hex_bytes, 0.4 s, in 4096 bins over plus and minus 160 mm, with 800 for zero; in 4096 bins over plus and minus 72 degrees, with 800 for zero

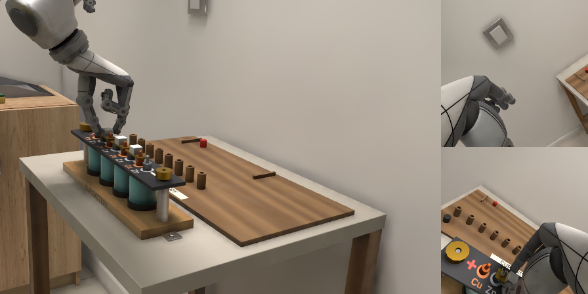R -189 233 873, 2 100 1, 85 -3 53, 7, tips 16 35 134, 16 69 135, 7 48 68, -11 47 60. L -365 38 1231, 0 100 0, -81 0 -59, 104, tips 9 10 133, 25 -112 135, 6 -113 135, -11 -113 131. Base. Camera 343, 2 28 96, 100 -7 0

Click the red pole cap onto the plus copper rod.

80C81C73C800800800E858097ED8028057F28008017F98678007E3853800800800800800800000800800800800800800800800800800800800800800800
